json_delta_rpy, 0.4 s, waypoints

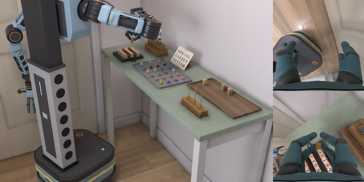R 468 -87 920, 33 49 -80, 62 -76 -21, 6, tips 19 -11 131, 19 11 131, -19 13 132, -19 -13 132. L -46 348 465, 0 0 -100, 70 71 0, 112, tips 19 66 131, 19 -66 131, -19 -66 131, -19 66 131. Base. Camera -991 -1531 1626, 63 62 -47, 69 -72 -1

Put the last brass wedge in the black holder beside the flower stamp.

{"right": {"position": {"x": 8.3, "y": 71.3, "z": -45.1}, "rotation": {"roll": 0.3, "pitch": -0.3, "yaw": -0.2}, "index": {"index_x": 0.0, "index_y": -0.4, "index_z": 0.0}, "middle": {"middle_x": 0.0, "middle_y": -19.0, "middle_z": -9.0}, "ring": {"ring_x": 0.0, "ring_y": 17.0, "ring_z": -8.0}}, "left": {"position": {"x": 0.1, "y": 0.1, "z": -0.3}, "rotation": {"roll": 0.0, "pitch": -0.1, "yaw": 0.0}}}
